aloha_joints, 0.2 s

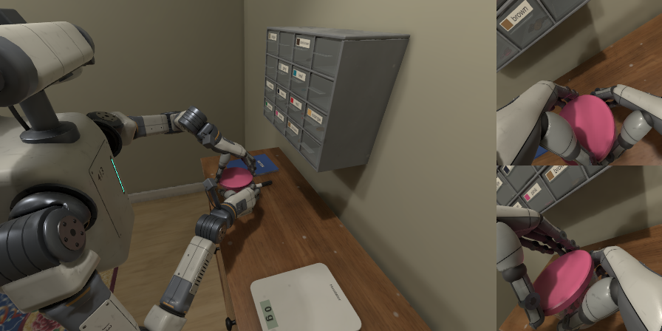R joints 12 18 -43 117 -158 35 -105, 399 123 121, 2 94 -34, 100 0 7, 87, tips 15 -7 125, 20 97 125, 4 94 125, -13 90 121, -27 91 109. L joints 62 51 -54 136 50 -100 75, 399 128 164, 1 -8 -100, -100 -8 -1, 96, tips 14 16 121, 21 -106 124, 4 -107 125, -13 -104 122, -28 -100 105. Torso joints 538. Camera 272 -451 592, 23 80 -55, 96 -28 0
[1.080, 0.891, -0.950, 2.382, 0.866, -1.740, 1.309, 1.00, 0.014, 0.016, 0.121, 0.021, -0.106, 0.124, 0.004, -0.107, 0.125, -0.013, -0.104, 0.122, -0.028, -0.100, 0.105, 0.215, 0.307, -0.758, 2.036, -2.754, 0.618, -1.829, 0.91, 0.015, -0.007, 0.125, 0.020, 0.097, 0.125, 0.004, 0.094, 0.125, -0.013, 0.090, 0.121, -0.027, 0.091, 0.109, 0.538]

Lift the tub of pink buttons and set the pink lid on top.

[1.094, 0.848, -0.982, 2.377, 0.824, -1.812, 1.360, 0.97, 0.014, 0.003, 0.126, 0.020, -0.098, 0.127, 0.004, -0.105, 0.124, -0.013, -0.103, 0.122, -0.028, -0.102, 0.103, 0.215, 0.306, -0.758, 2.036, -2.755, 0.619, -1.829, 0.75, 0.015, 0.027, 0.127, 0.020, 0.076, 0.126, 0.004, 0.082, 0.125, -0.013, 0.085, 0.121, -0.027, 0.091, 0.109, 0.538]
